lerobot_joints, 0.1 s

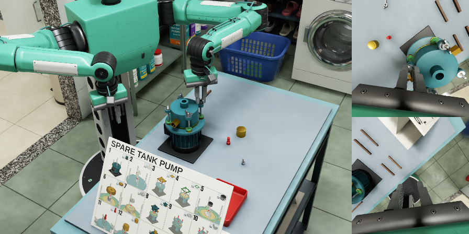R joints 129 51 -120 112 -68 83 63, 519 -264 260, -1 -1 -100, -16 -99 1, 32. L joints 97 29 -88 103 97 -94 -129, 550 74 218, 0 0 -100, -40 -92 0, 12. Torso joints 630. Base. Camera 1564 -676 1123, -67 42 -61, 56 83 -4
{"right_j1.pos": 128.8, "right_j2.pos": 50.6, "right_j3.pos": -120.1, "right_j4.pos": 112.4, "right_j5.pos": -67.5, "right_j6.pos": 83.5, "right_j7.pos": 63.1, "right_grip.pos": 29, "left_j1.pos": 97.4, "left_j2.pos": 28.8, "left_j3.pos": -87.5, "left_j4.pos": 102.8, "left_j5.pos": 97.5, "left_j6.pos": -94.3, "left_j7.pos": -129.0, "left_grip.pos": 11, "t1.pos": 629.8, "forward.pos": 0.0, "left.pos": 0.0, "turn_left.pos": 0.0}

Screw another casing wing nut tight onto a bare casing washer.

{"right_j1.pos": 128.8, "right_j2.pos": 50.6, "right_j3.pos": -120.1, "right_j4.pos": 112.3, "right_j5.pos": -67.5, "right_j6.pos": 83.5, "right_j7.pos": 63.1, "right_grip.pos": 29, "left_j1.pos": 95.9, "left_j2.pos": 28.7, "left_j3.pos": -85.7, "left_j4.pos": 102.8, "left_j5.pos": 96.4, "left_j6.pos": -95.7, "left_j7.pos": -156.4, "left_grip.pos": 6, "t1.pos": 629.7, "forward.pos": 0.0, "left.pos": 0.0, "turn_left.pos": 0.0}
